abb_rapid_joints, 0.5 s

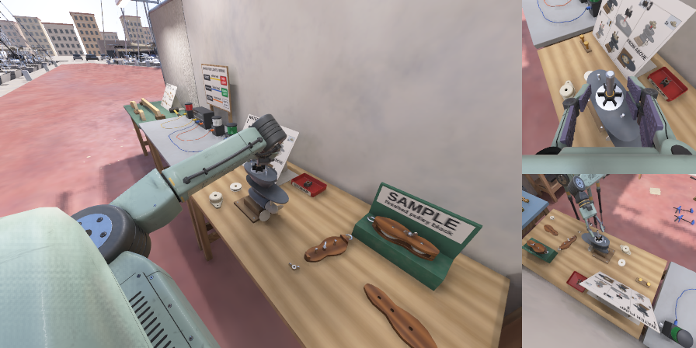R joints -98 104 76 103 -65 -73 121, 686 475 1044, 49 57 -66, 76 -65 0, 58. Torso joints 618. Base. Head 41 32. Camera 223 59 1369, 64 56 -53, 66 -75 0
MoveAbsJ [-98.1,103.7,75.7,102.6,-65.4,-73.3,120.5], vmax, fine, tool0;
g_MoveTo 58.4;
Set_torso [617.7];
Set_base [0.0,0.0,0.0];
Set_head [41.2,32.3];

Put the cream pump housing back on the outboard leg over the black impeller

MoveAbsJ [-101.2,107.6,67.6,93.2,-74.5,-72.7,135.8], vmax, fine, tool0;
Set_torso [619.0];
Set_base [0.0,0.2,0.0];
Set_head [41.1,32.3];
